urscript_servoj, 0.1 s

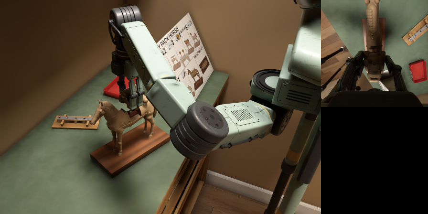R joints -74 109 66 107 64 106 73, 627 113 224, 0 0 -100, 91 -41 0, 55. Torso joints 607. Base. Camera 228 809 792, 31 -74 -60, -91 -41 2
servoj([-1.2937, 1.8978, 1.1451, 1.8745, 1.1093, 1.8515, 1.2719])
rq_move(138)
set_torso([0.607])
set_base([0.000, 0.000, 0.0000])

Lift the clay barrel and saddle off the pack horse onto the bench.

servoj([-1.2961, 1.9039, 1.0950, 1.8409, 1.0917, 1.9075, 1.3945])
rq_move(155)
set_base([0.000, 0.000, 0.0001])
